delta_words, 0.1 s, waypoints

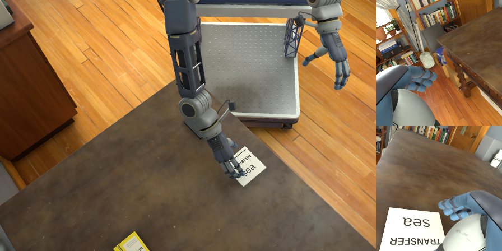R 64 1090 466, 49 87 -3, 12 -11 -99, 81, tips 13 -7 103, 18 89 104, 3 89 105, -11 90 102. L 296 908 631, -32 88 -35, -64 7 76, 81, tips 13 16 100, 18 -95 101, 3 -96 102, -11 -96 99. Camera 1911, -7 88 47, 100 8 0

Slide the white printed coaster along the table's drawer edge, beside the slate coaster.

R left 20 up 80 away 30 tipaway 0t500497500i500500500m500501500r500500500 L right 0 tipaway 0 close 1t500501500i500499500m500500499r500499500
